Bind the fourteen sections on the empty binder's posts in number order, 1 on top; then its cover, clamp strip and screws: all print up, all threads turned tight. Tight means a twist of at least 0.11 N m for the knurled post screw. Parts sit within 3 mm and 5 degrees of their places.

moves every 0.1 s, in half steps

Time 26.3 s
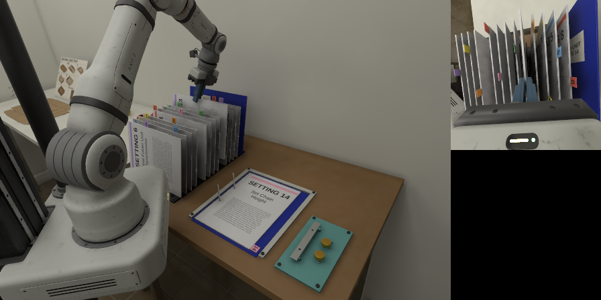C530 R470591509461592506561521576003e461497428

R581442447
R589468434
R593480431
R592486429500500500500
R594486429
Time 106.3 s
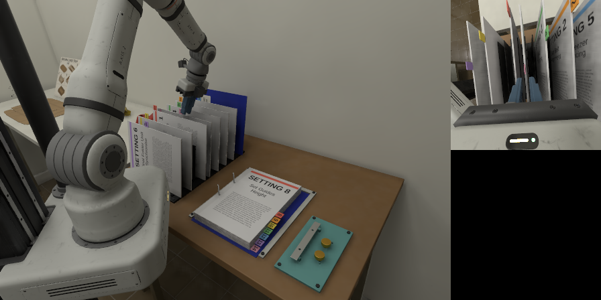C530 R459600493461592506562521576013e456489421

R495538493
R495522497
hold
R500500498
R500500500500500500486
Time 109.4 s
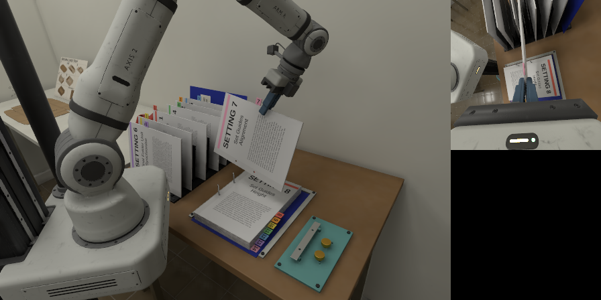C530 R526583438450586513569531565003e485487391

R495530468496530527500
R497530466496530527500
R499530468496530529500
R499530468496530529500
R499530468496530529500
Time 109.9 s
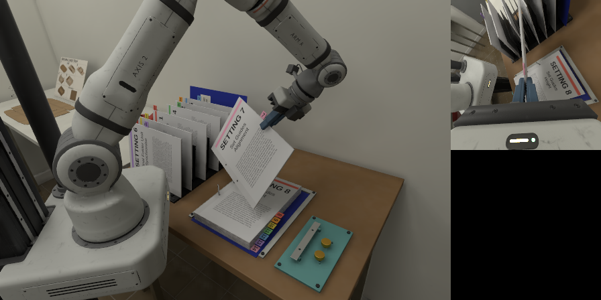C530 R526591430436572526574550545003e495492387

R499528468496530527500
R499528470498530527500
R501528469498530529500
R501530467496530529500
R503530469496530529500
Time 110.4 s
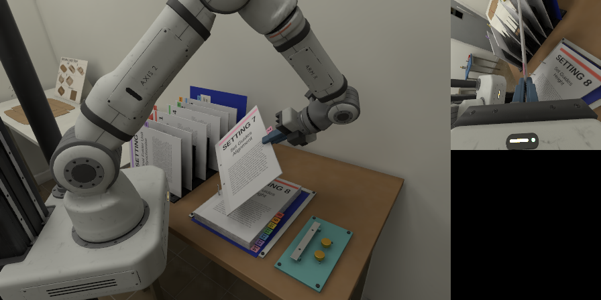C530 R526599422429556542569568525003e505499381

R501528469496530529500
R501528469498528529500
R503528469498528529500
R503530469496530529500
R503530469496530529500
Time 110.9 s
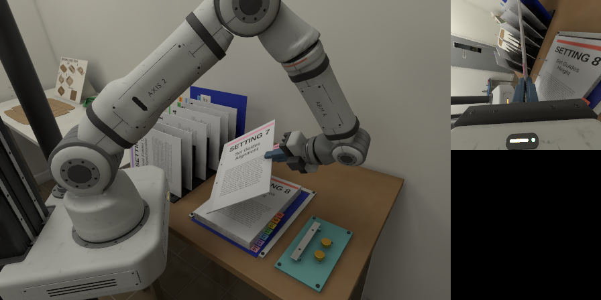C530 R527606414431540560554584506003e513508373

R503530469496530527500
R505530469498530527500
R506530471498530529500
R504532473498528529500
R500540484498528527500
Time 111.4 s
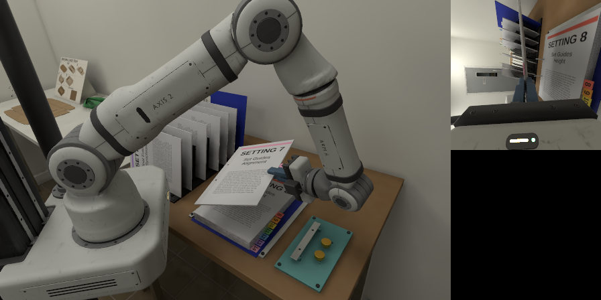C530 R528614407441526576533594493003e520517362

R495548493498526525500
R492548501497520521500
R493538505498514516500
R495522505499508508500
hold
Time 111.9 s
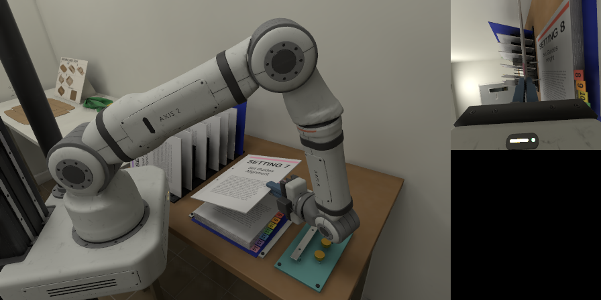C530 R527625407450520585516598487003e525526359

hold
R498498500502500502500
hold
R500504500
R502512500502500500500
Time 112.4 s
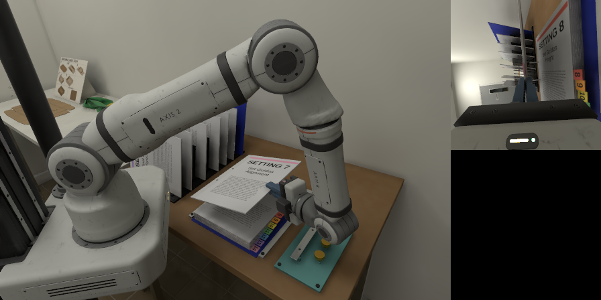C530 R527625407451519585516598487003e525526358

R502518502
R502520502502500500500
R500524500
R498534500
R500542500
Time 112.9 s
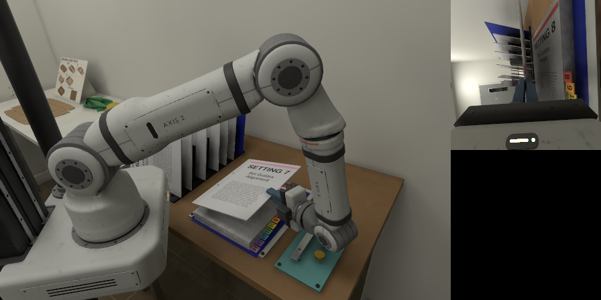C530 R527631407450519585516598488003e527532358

R500540502
R500530500
R498516500
hold
hold
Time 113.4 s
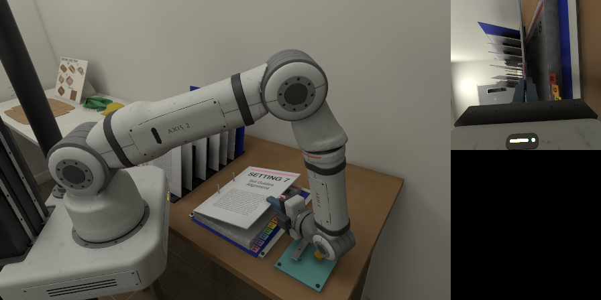C530 R527638407451519585517598487003e529538358

R500498500
R500500500500500500540
R500500500500500500540
R500498500500500500540
R500498500500500500540
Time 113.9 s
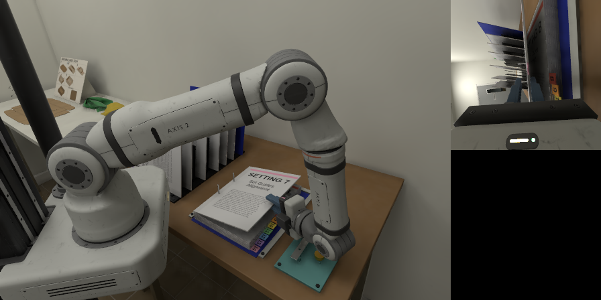C530 R527638407451520585517598487022e529538358

hold
hold
hold
hold
R502500498
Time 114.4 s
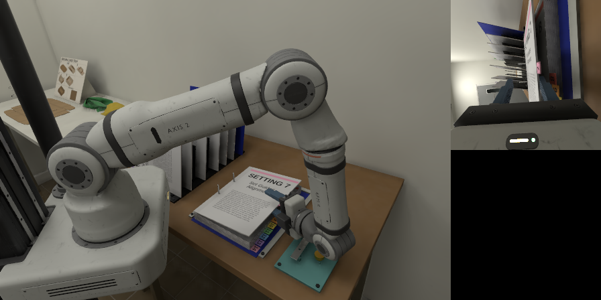C530 R527638407451520585517598487053e529537358

R516498487
R531494475
R536478470
R527460476502498498461
R496438499503490491500
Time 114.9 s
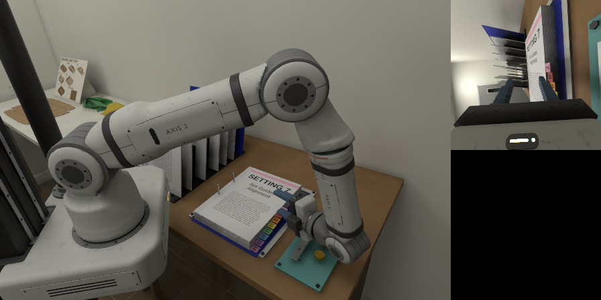C530 R533634402450520585517598487049e528536355

R463428522502482484500
R437434540503474477500
R428448544502472473500
R426458544504470473500
R428458544504470473500
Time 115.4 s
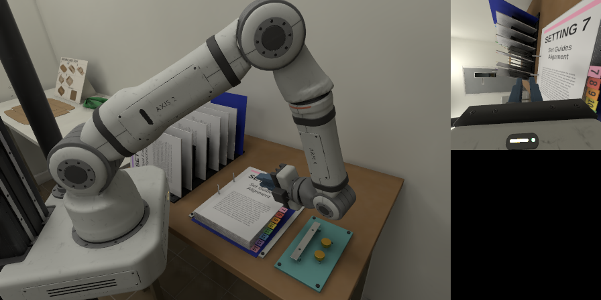C530 R519619410439529574537593495014e520517366

R426458544504468473500
R428458544502468471500
R428458544502468471500
R428458544504470473500
R428458544504470473500
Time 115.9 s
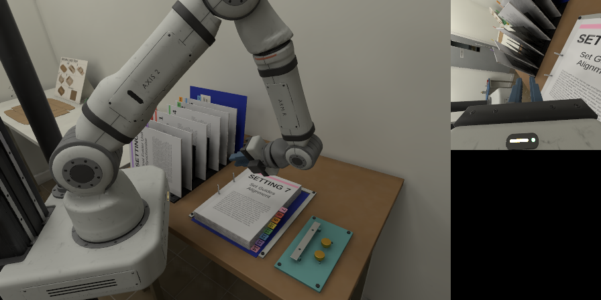C530 R501609422430544556558581510014e505499380

R430458543504470473500
R432458543502470471500
R432460543502470473500
R432460545504470473500
R432460545504468473500
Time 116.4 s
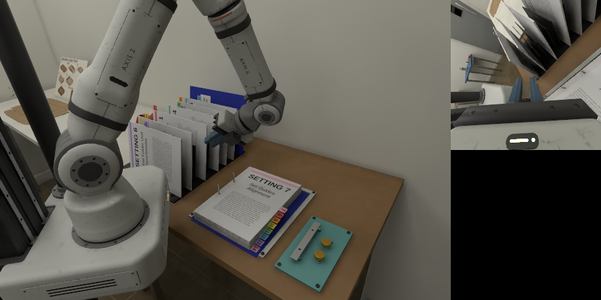C530 R484599433430560539571565528014e483484388

R432460545504470471500
R430462545502470473500
R427468550504470473500
R425476554504470473500
R420486557504470473500
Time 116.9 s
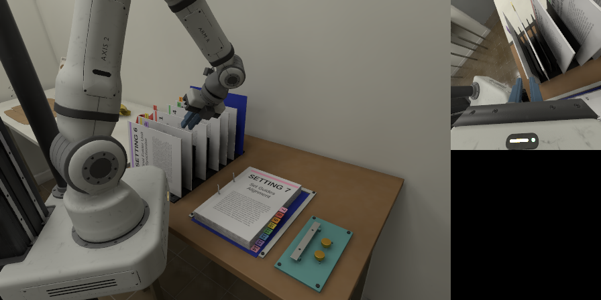C530 R466591446438575523574546549014e460475390

R414494560502470473500
R411502564502470473500
R411508566504472473500
R413510566504474475500
R418510561503476477500
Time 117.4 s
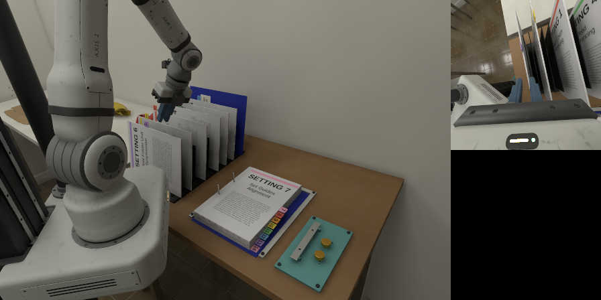C530 R444591461453588511568528568014e447473395

R435510553503480481500
R453508538502484488500
R476504518501492494500
R491500507
R500500500
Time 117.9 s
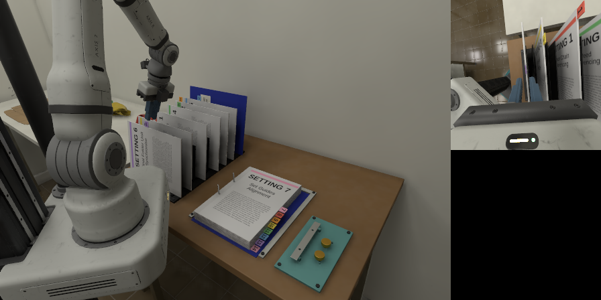C530 R433592470462592507562520576014e441475400

hold
hold
hold
R500516498
R497534494
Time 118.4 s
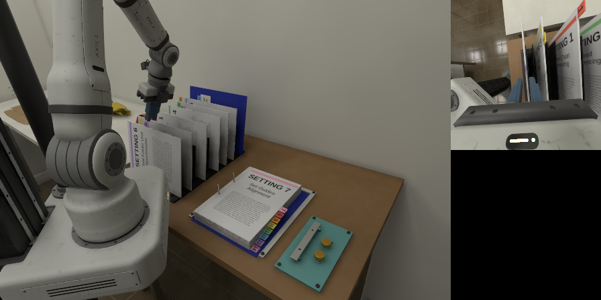C530 R433594469461592507562520576014e442475400

R495550493
R495550493
R495546493
R495538493
R495524497
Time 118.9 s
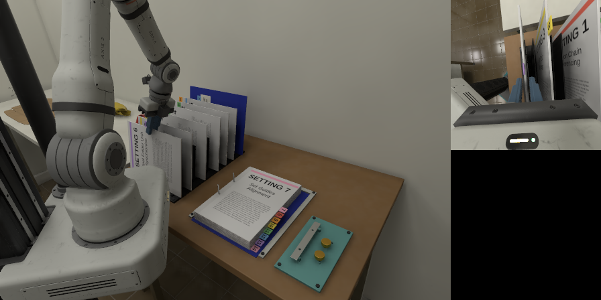C530 R432606468461592507562521576014e443478407

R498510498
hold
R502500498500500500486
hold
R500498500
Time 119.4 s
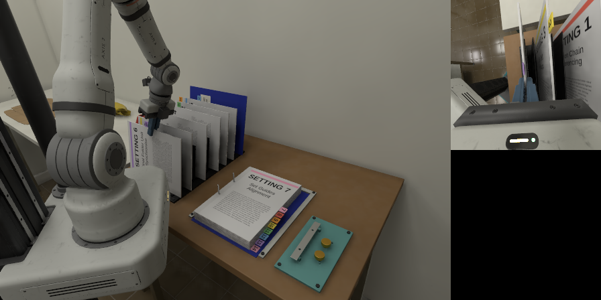C530 R432606468461592507562521576004e443479408

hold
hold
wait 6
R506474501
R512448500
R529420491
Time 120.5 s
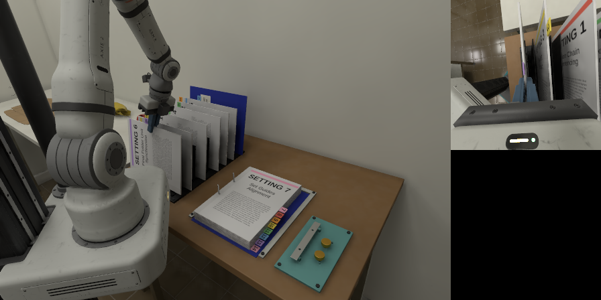C530 R433602468461592507562521576004e443477405

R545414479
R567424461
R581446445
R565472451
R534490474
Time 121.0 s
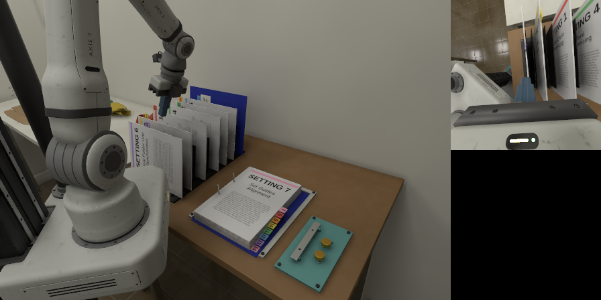C530 R448585458461592507562520576000e444471389

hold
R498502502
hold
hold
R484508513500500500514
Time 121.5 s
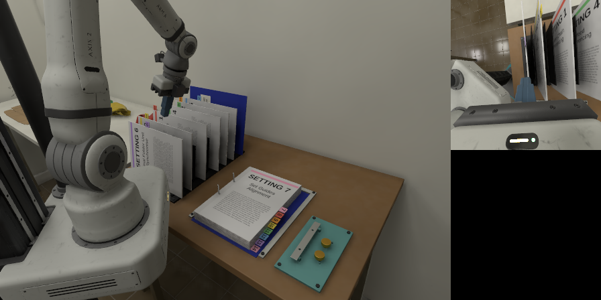C530 R449585458461592507562520576000e444471388

R466516526
R447524539
R440528546
R446524541
R458520531
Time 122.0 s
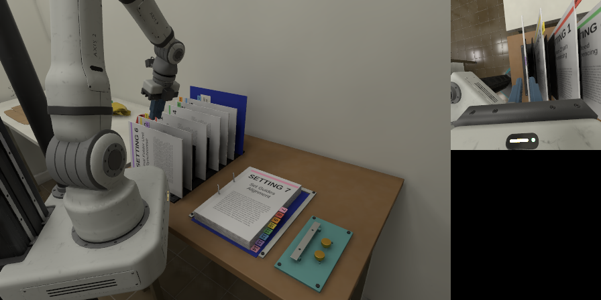C530 R437591467461592506562521576014e443474397

R478510516
hold
hold
hold
R498516498
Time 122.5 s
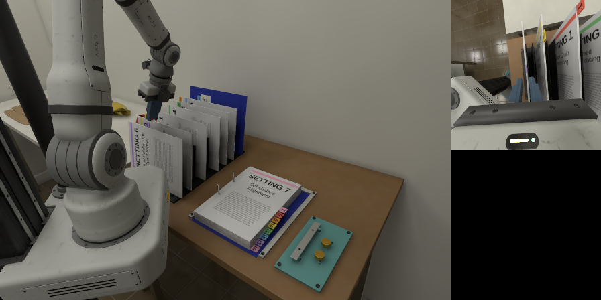C530 R435592469461592507562521576014e442474399

R495534495
R495548493
R495552493
R495548493
R495540493
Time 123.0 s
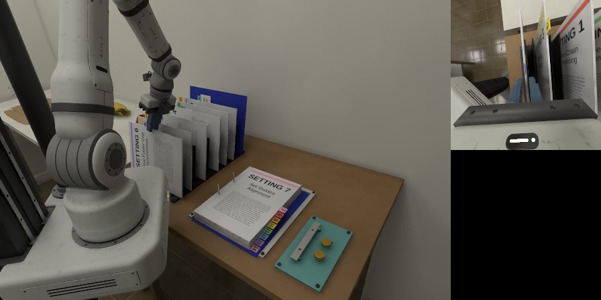C530 R433603467461592507562521576014e443477406

R497522494
hold
R500500500
R500500500500498500486
hold
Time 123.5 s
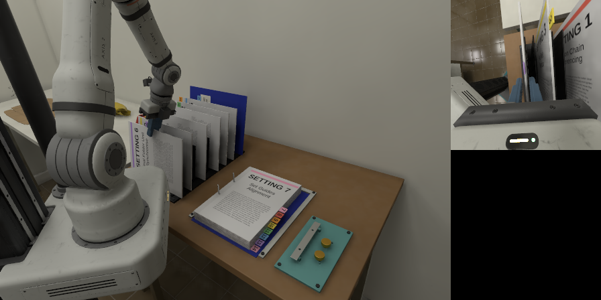C530 R433606467461592506561521576010e443478408

hold
hold
hold
hold
R504476501
R510450500
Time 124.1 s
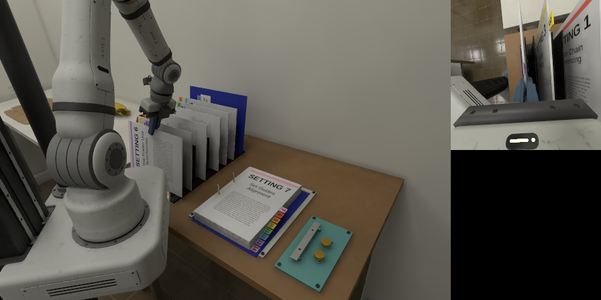C530 R433604467461592506561521576003e443478407

R527420494
R544410481
R566420466
R579442449
R589466436
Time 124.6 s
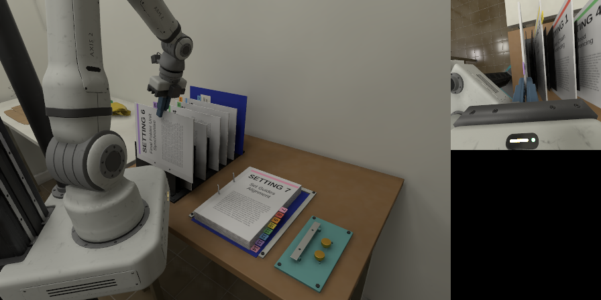C530 R448586459461592507561520576003e444472391

R592480429
R594488427
R594490427
R594488429
R594488429
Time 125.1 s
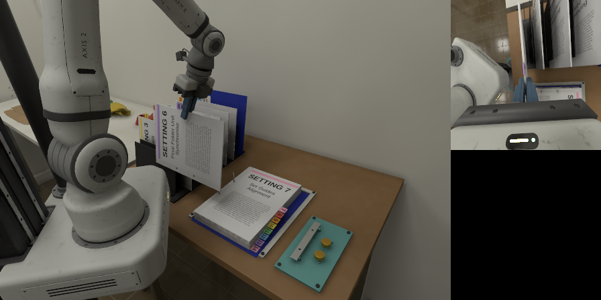C530 R471582441461592507561520576003e448470381

R594488429500500500500
R596488428
R596488426
R592492429498502502500
R584502439497510509500
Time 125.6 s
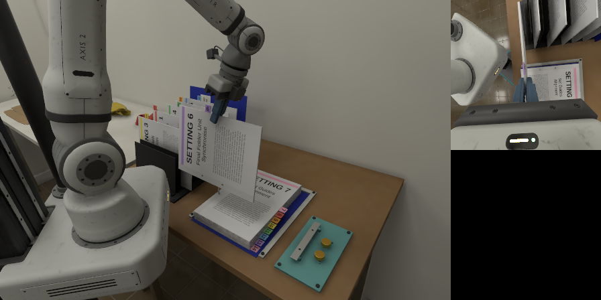C530 R494580423460592507562521575003e454471377

R571514451497518517500
R552524468497524523500
R534530483498528527500
R523532492496530527500
R521532493496530527500
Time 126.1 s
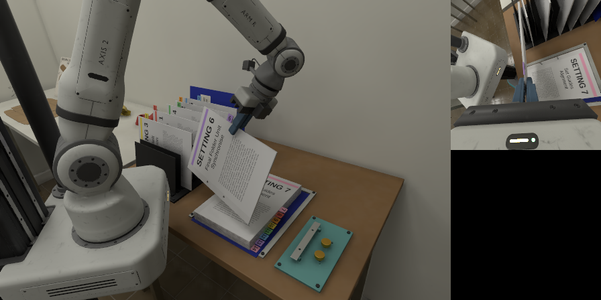C530 R505586416445582516571537559003e471476379

R523530492496530527500
R523530492496530529500
R523530492496530529500
R523530492496530529500
R525528492496530527500
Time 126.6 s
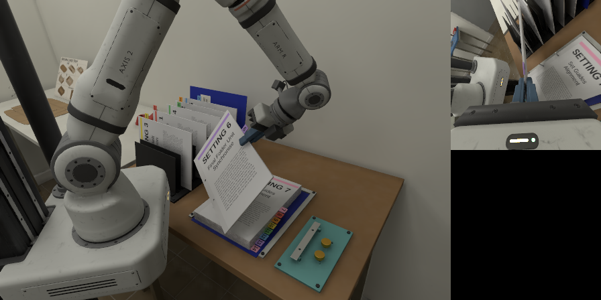C530 R511594414432567530573556539003e488485379

R525528494496530527500
R525528494496530527500
R525530494496530529500
R527530492498530529500
R527530492498530529500
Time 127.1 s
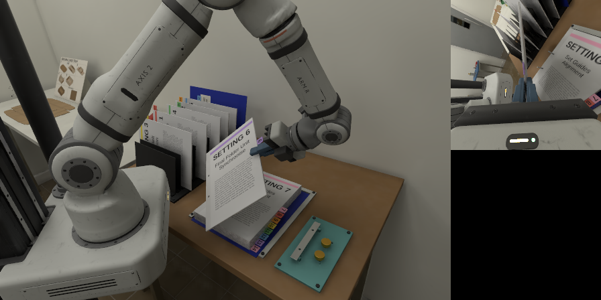C530 R517602412428551547565574519003e503496376

R527528494496530527500
R525528494496530529500
R527528494496530529500
R529530493498530529500
R529530493496530527500
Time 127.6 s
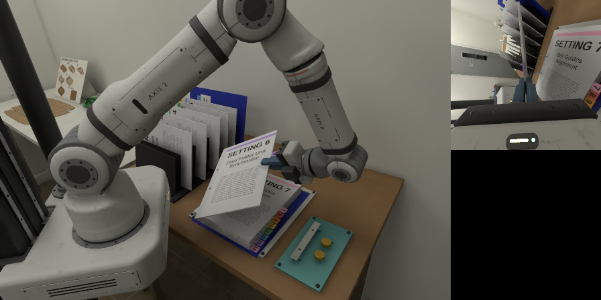C530 R525609411433535565548588502003e514508370

R529530493496530527500
R527530494496528529500
R525534494498528529500
R518542499498528527500
R509548505498528525500
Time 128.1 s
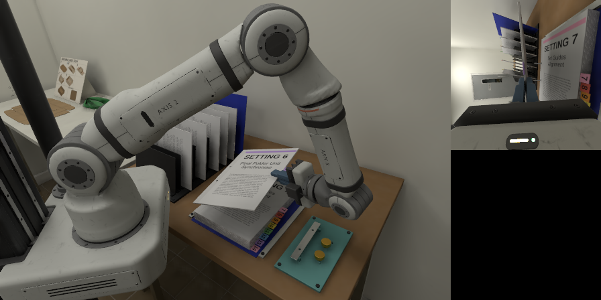C530 R531618410444523580525596490003e522520363

R497546509499522520500
R495538509498516514500
R495522505499508508500
hold
hold
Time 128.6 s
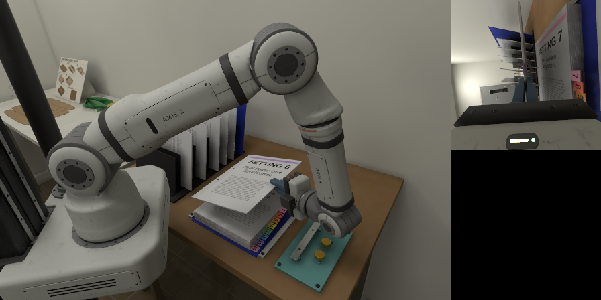C530 R530625411451519585516598487003e526528362

hold
R500506500502498502500
R500516498
R500520498
R500520498
R500526500
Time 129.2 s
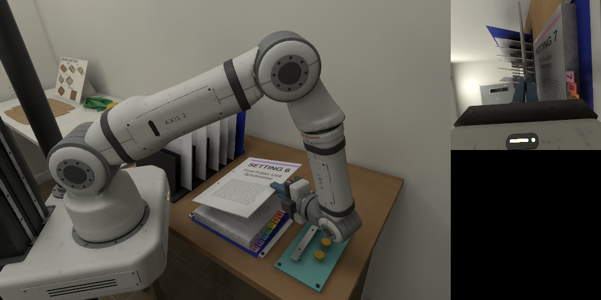C530 R530629411450518584515598488003e527531362

R500536500500500500500
R500540500
R500534500
R500522500
hold
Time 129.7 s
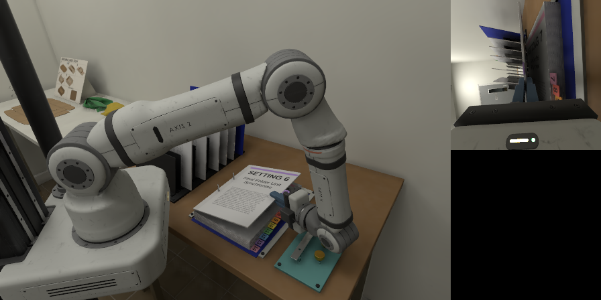C530 R530637411450518584515598488003e530539362

hold
hold
R500498498500500500540
R500498500500500500540
R500498500500500500540
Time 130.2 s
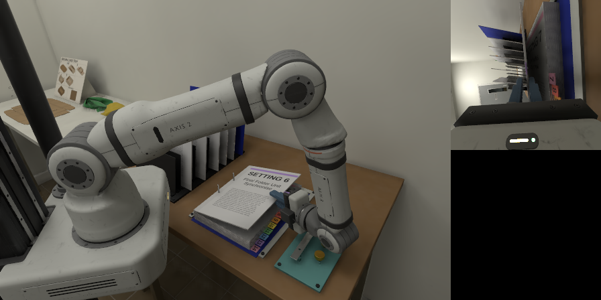C530 R530637411450519584516598488017e530538362

R500500500502500500536
hold
R500500498500500500500
hold
R500498500
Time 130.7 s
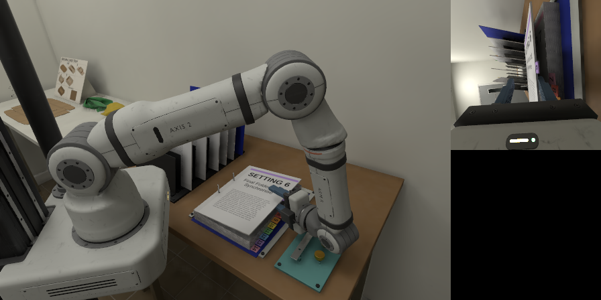C530 R530637411450518584516598488048e530539362

R507498495
R524498482
R534492470
R540480468
R526458484501496496466
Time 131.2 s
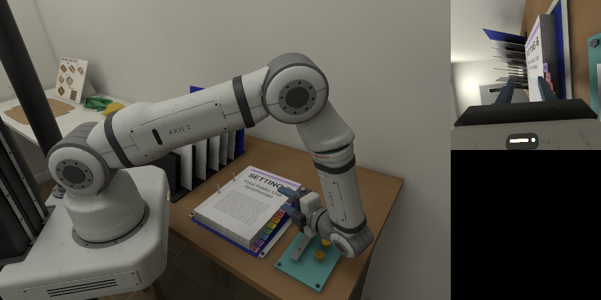C530 R537635406450518584516598488048e530539359

R502434514500490490500
R477428546502482484500
R464438568503476479500
R457454577504472475500
R458458579504472473500
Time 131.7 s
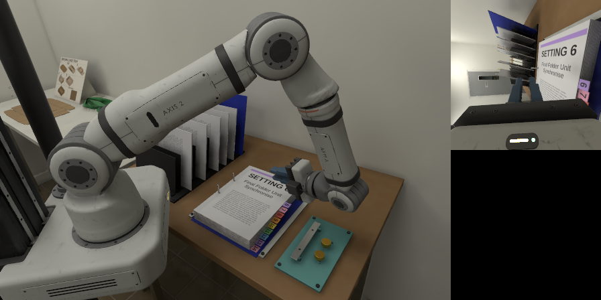C530 R530620419439526575534594494014e524524370

R456458580504472473500
R458460579502470473500
R460460579502470473500
R460460579504470473500
R460460579504472473500
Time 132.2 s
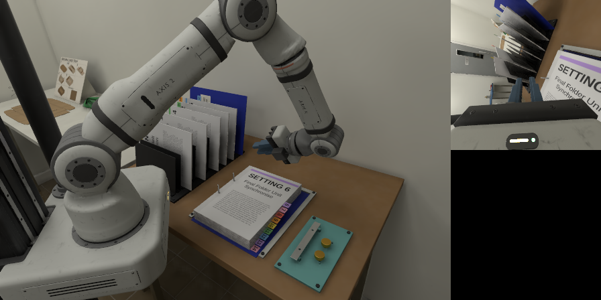C530 R520610439429540558554584508014e513511387

R460460579504472473500
R462460579504470473500
R462460579504470473500
R462460579504472473500
R462460579504472473500
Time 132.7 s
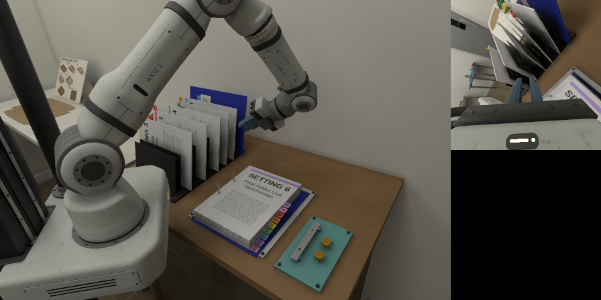C530 R510600460428556542568568526014e499501401

R464460578504472473500
R464462580502470473500
R464464582502470473500
R461468585504470473500
R457474588504472473500
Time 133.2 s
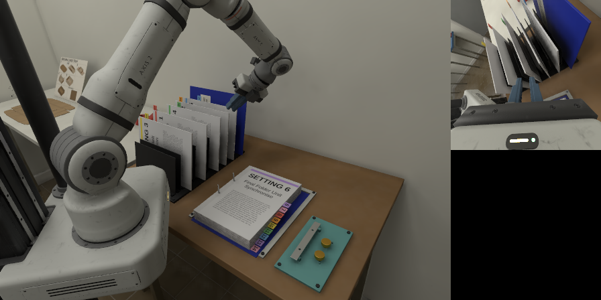C530 R501591480435572525573551546014e485497411

R456480592504472473500
R452488596504472473500
R451498599504474475500
R449504599502474475500
R451510599503476477500
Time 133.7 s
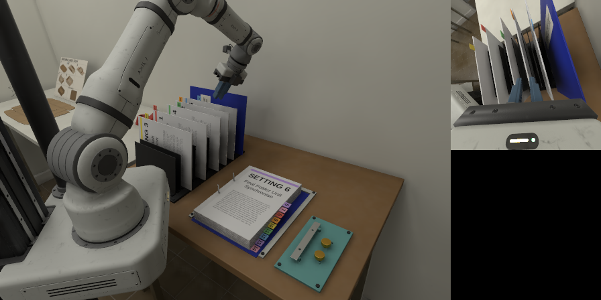C530 R489589505448585512569533564014e475500425

R450510597503476477500
R452512594505478479500
R458508581503480481500
R467508564502484486500
R480504540503490491500
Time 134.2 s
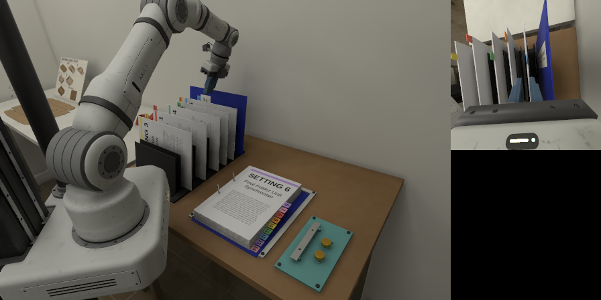C530 R478592525460592506562522576014e467511439

hold
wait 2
R500500500
hold
hold
R497518496
